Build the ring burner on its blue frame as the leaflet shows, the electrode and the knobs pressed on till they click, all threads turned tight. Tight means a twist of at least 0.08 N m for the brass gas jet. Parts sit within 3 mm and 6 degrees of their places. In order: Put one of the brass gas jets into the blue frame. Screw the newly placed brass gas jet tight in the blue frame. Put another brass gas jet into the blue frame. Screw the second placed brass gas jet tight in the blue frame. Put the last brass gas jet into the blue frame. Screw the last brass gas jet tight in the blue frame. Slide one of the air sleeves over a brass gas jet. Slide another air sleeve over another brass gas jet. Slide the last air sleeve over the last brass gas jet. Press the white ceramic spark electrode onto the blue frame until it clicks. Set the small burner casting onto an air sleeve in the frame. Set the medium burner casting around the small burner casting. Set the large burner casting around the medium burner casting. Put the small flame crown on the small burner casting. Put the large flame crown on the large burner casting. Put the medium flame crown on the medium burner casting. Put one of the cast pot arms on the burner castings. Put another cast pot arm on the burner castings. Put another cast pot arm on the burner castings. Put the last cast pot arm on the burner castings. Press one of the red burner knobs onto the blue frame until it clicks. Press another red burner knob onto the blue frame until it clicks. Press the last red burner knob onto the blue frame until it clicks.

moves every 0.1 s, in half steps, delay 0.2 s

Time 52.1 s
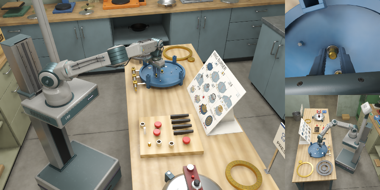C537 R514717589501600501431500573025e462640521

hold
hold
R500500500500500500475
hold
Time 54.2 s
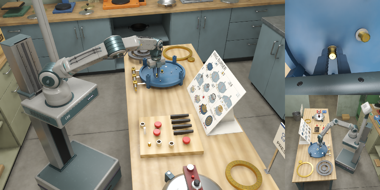C537 R514717589501600501595498531015e458631527

R500500502502616500500e492484517
R500500502502614500500
R500500502502614500500
R502500500500616502500
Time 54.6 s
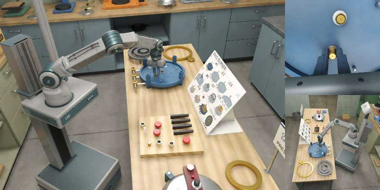C537 R514717589501600500592499460015e456627531

R502500500502616502500
R502500500502614500500e490486519
R502500502500614500500
R502500502502616500500
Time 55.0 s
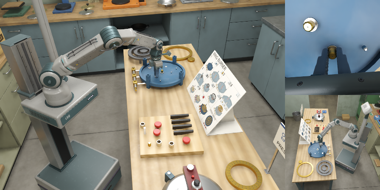C537 R514717589501600501532500405015e453623536

R502500500502616500500
R502500500502610500500
R502500500500592500500
R502500500500568500510e495496511
